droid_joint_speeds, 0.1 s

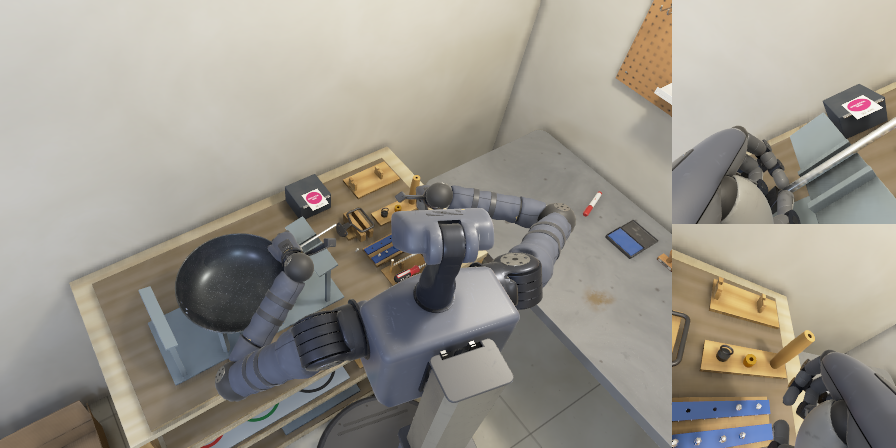R joints 58 55 -71 117 35 -84 79, 526 -245 154, -1 0 -100, 95 -31 -1, 7, tips 17 31 107, 18 62 108, 6 44 74, -10 40 66, -21 39 60. L joints 15 37 -30 135 6 -85 64, 486 173 186, 30 -19 -94, -94 -25 -25, 0, tips 18 -36 106, 19 -53 108, 6 -44 65, -10 -42 57, -23 -46 100. Torso joints 730. Base. Camera -417 386 1478, 58 -22 -78, -33 -94 2

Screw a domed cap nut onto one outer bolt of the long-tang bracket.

[0.00, 0.00, 0.00, 0.00, 0.00, 0.00, 0.00, 0.92, 0.000, 0.000, 0.000, 0.000, 0.000, 0.000, 0.000, 0.000, 0.000, 0.000, 0.000, 0.000, 0.000, 0.000, 0.000, 0.00, 0.00, 0.00, 0.00, 0.00, 0.00, 0.00, 1.00, 0.000, 0.000, 0.000, 0.000, 0.000, 0.000, 0.000, 0.000, 0.000, 0.000, 0.000, 0.000, 0.000, 0.000, 0.000, 0.000, 0.000, 0.000, 0.00]
